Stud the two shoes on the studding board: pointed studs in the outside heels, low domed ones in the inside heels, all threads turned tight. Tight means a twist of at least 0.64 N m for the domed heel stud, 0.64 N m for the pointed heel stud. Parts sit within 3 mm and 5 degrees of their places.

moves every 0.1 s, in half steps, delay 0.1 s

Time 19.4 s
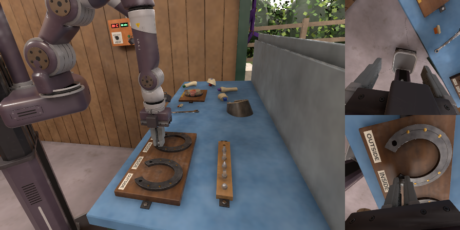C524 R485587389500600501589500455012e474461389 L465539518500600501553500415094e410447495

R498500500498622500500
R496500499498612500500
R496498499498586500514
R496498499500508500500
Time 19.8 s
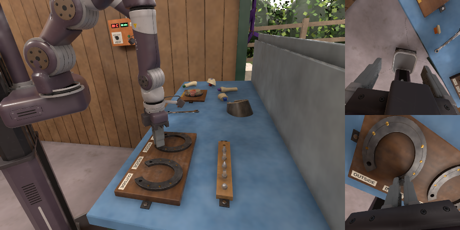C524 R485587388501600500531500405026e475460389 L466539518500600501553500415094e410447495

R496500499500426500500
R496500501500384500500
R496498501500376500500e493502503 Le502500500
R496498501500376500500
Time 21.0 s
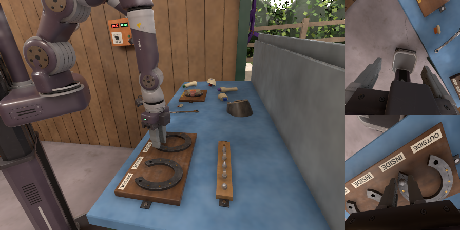C524 R485587388500600500536500593026e472461389 L465539518500600501553500415094e410447495

R498498501502376500500
R498498501502378500500e496500501 Le502500500
R498498501502378500500
R498496500500376498500
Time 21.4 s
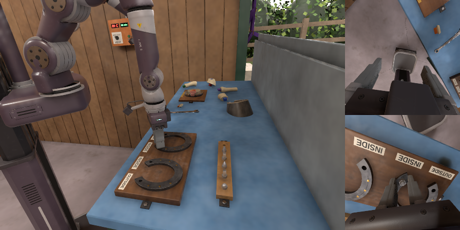C524 R485587388500600500461500592026e472461390 L466539518500600501553500415094e410447495

R496498499500376498500e498500500
R496498499502376500500
R498498500502378500500
R498498501500378500500e496502501 Le502498500
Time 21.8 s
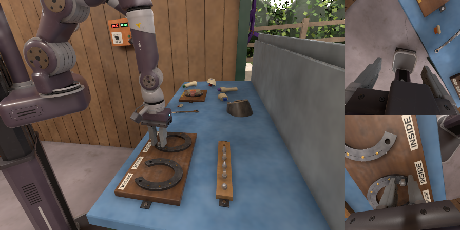C524 R485587388500600500401500516026e472461389 L466539518500600501553500415094e410447495

R498498501500380498500
R498498501500388498500e496502501 Le502498500
R498498500502412500474
R498498500500492500500
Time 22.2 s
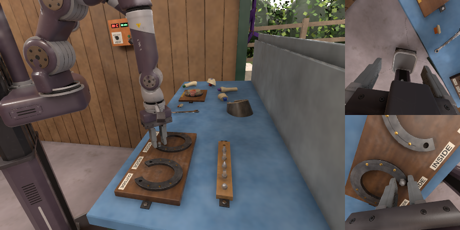C524 R485587388500600500419500442014e471461390 L465539518500600501553500415094e410446495

R498498500500574500500
R498498500500616500500
R498498500498622500500
R498498500498624500500e501500502 Le501502502
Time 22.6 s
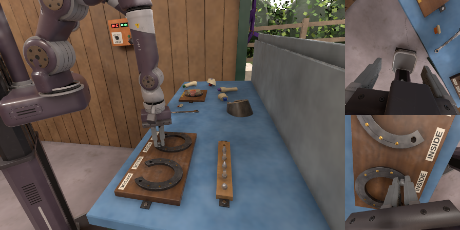C524 R485587388500600501400500494013e471461389 L465539518500600501553500415094e410447495

R498498500498624500500
R498498500500624500500
R498498500500616500500
R498498500500574500500
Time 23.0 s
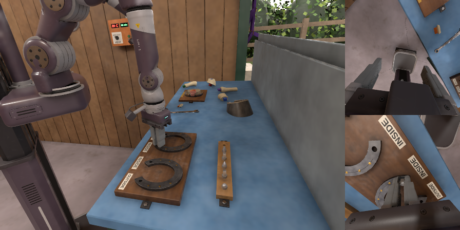C524 R485587388500600500432500574013e472461389 L465539518500600501553500415094e410447495

hold
hold
R498498500500500500500
hold
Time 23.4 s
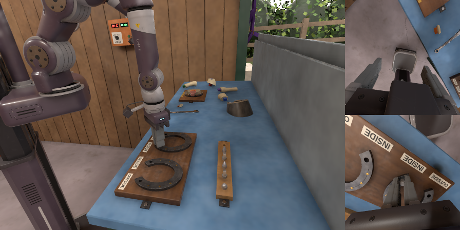C524 R485587388500600500450500587013e472461389 L465539518500600501553500415094e410447495

hold
R498498500498550500500
R498498500498598500500
R498498500498620500500
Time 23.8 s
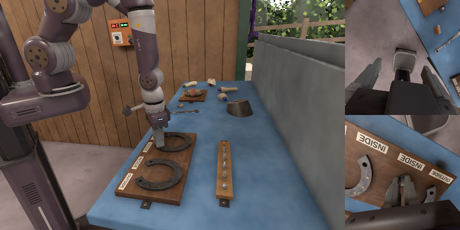C524 R485587388500600500472500596013e473461389 L465539518500600501553500415094e410447495

R498498500500622500500
R498498500500622500500
R498498500500622500500
R498498500498622501500
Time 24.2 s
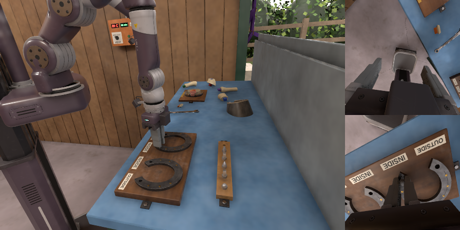C524 R485587388500600500556499583013e474461389 L465539518500600501553500415094e410446495

R498498500498622501500
R498498500500622500500
R500498502500622500500
R500498502498622500500
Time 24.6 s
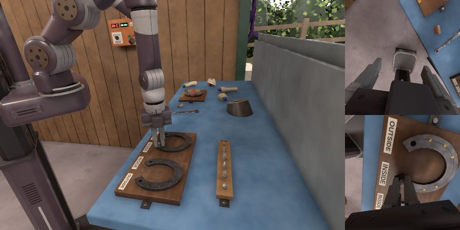C524 R485587388500600500600500497013e476461389 L465539518500600501553500415094e410446495

R500498502498622500500
R500498502500622500500
R500498502500620500500
R498498500500610500500
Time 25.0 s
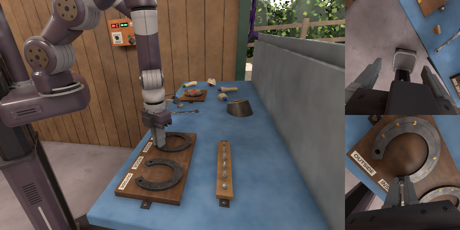C524 R485587388500600500561500420012e476461389 L466539518500600501553500415094e410447495

R498498500500584500513
R498498500500506500500
R496498501500426500500
R498498501500384498500
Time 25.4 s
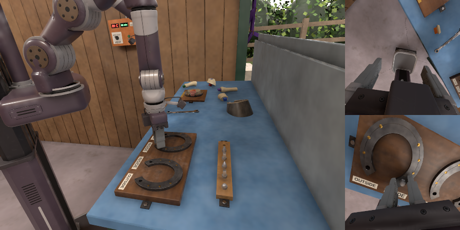C524 R485587388500600500543501410025e476461389 L466539518500600501553500415094e410447495

R496498501500376498500
R496498499500378498500
R494500499500378500500
R496500499500378500500
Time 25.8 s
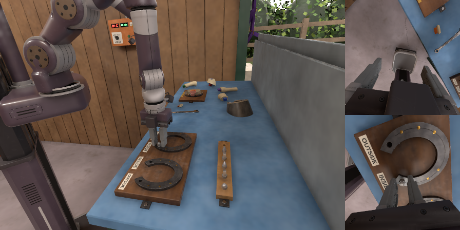C524 R485587388500600500597500476025e475461389 L465539518500600501553500415094e410447495

R496500501500378500500
R496498501500378500500
R496498501500378500500
R496498499502378500500e492502500 Le501502502
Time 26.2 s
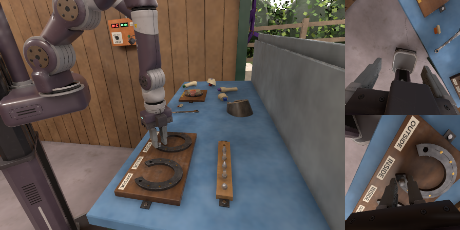C524 R485587388500600500580500561025e476461389 L466539518500600501553500415094e410447495

R496500499502378500500
R494500499500378498500
R496498501500378498500e491502502 Le504502501
R498498501502378500500
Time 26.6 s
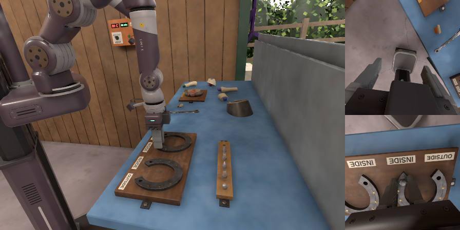C524 R485588388500600500503500600025e475461389 L465539518500600501553500415094e410447495

R498496500502378500500e490502500 Le500500500
R498498500502380500500
R498498500502378499500
R498498501502376499500e496502501 Le504502501
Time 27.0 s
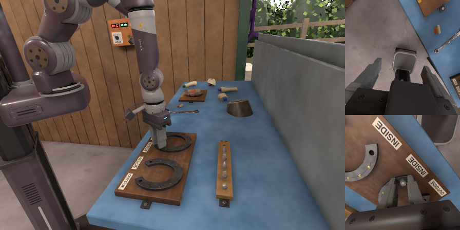C524 R485588388500600500425500566025e473461389 L465539518500600501553500415094e410447495

R500498502502378500500
R498496500500378500500
R496498499500378498500e500500500
R498498501502388499500
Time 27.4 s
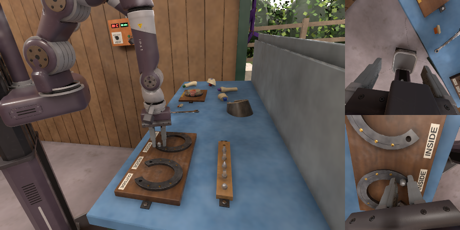C524 R485588388500600500404500472025e472461389 L466539518500600501553500415094e410447495

R498498501502414500475
R498498500500492500500
R498498500500572500500
R498498500498614500500
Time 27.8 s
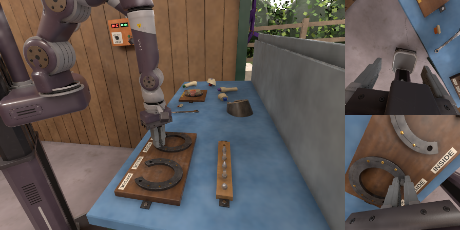C524 R485588388500600500412500452013e472461389 L466539518500600501553500415094e410447495

R498498500498624500500e500500502 Le504502501
R498498500498624500500
R498498500498624500500
R498498500498624500500
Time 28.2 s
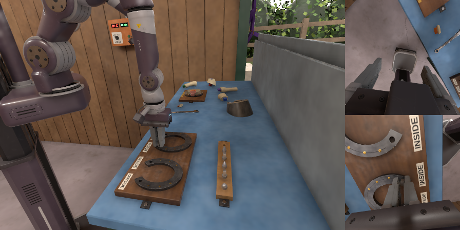C524 R485588388500600500407500538013e473461389 L465539518500600501553500415094e410447495

R498498500498622500500
R498498500498622500500
R498498500500622500500
R498498500500622500500
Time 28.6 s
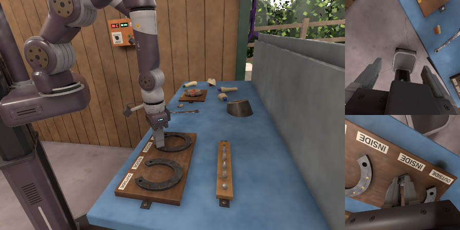C524 R485588388500600500482500598013e475461389 L466539518500600501553500415094e410446495

R498498500500622500500
R498498500500622500500
R498498500500622500500
R498498501500622500500
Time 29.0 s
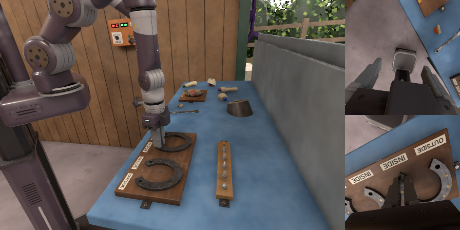C524 R485588388500600500556500583013e475461389 L466539518500600501553500415094e410446495

R498498501500622502500
R500498502500622502500
R500498502500622500500
R500498502498622500500
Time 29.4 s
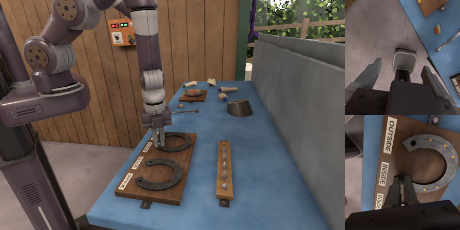C524 R485588388499600500600500508012e476461389 L466539518500600501553500415094e410447495

R500498502498622500500
R500498502500622500500
R501498502500618500500
R501498502500610500500
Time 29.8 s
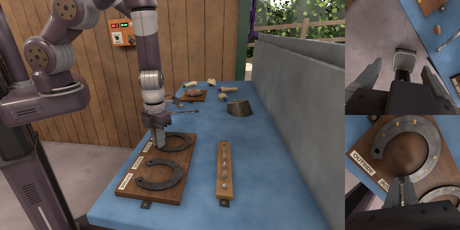C524 R484588388500600500569500427012e476461389 L466539518500600501553500415094e410447495

R501498502500594498500
R501498502500556498500
hold
hold
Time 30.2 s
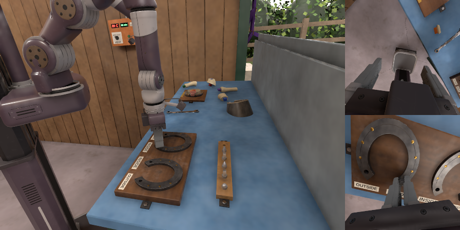C524 R484588388500600500520500402012e476461389 L465539518500600501553500415094e411447495

R498498501500500500500
hold
hold
hold
R496498501500500500500
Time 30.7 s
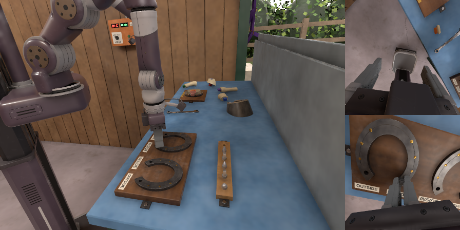C524 R484588388500600500519500402012e476461389 L466539518500600501553500415094e410447495

hold
hold
hold
R498498501500490500514
R500498502500446498500
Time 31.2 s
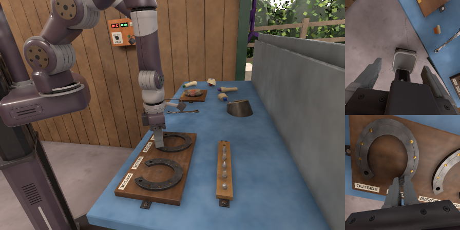C524 R484588388499600500519500402012e476461389 L466539518500600501553500415094e410447495

R500498502500402498500
R498498501500380498500
R496500499500378500500
R496500499500378500500
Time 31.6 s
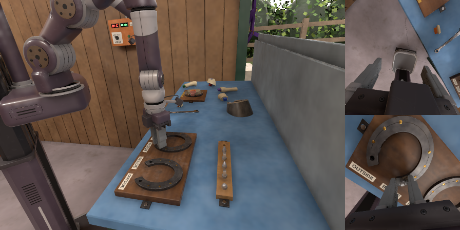C524 R485588388500600500578500437026e476461389 L466539518500600501553500415094e410446495

R496500501500378500500
R496498501500378498500
R496498501502380499500
R496498499502380500500
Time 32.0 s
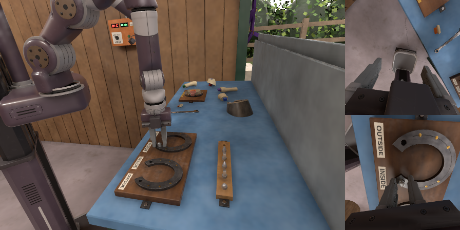C524 R485588388500600500600500510026e475461389 L466539518500600501553500415094e410446495

R496498499500378500500
R496500499500378500500
R496500501500378500500
R494500501500378498500
